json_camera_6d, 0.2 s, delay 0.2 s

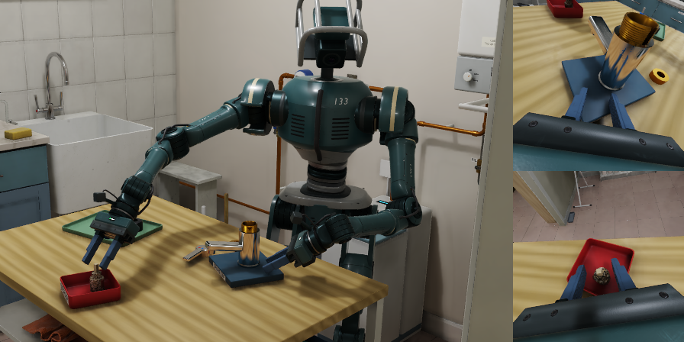R -390 219 1643, -40 82 -41, -85 -16 50, 46. L 34 242 1754, -84 47 29, 18 -27 95, 40. Base. Camera 753, 2 -96 -28
{"right": {"position": [-0.390, 0.219, 1.643], "rotation": [-0.343, -0.550, -0.761, -0.851, -0.160, 0.499], "gripper": 0.046}, "left": {"position": [0.034, 0.242, 1.754], "rotation": [-0.518, -0.844, -0.139, 0.180, -0.267, 0.947], "gripper": 0.040}, "base": [0.000, 0.000, 0.000]}

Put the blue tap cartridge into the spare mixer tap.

{"right": {"position": [-0.395, 0.165, 1.661], "rotation": [-0.504, -0.496, -0.707, -0.755, -0.145, 0.639], "gripper": 0.046}, "left": {"position": [0.037, 0.261, 1.761], "rotation": [-0.555, -0.822, -0.127, 0.182, -0.269, 0.946], "gripper": 0.040}, "base": [0.000, 0.000, 0.000]}
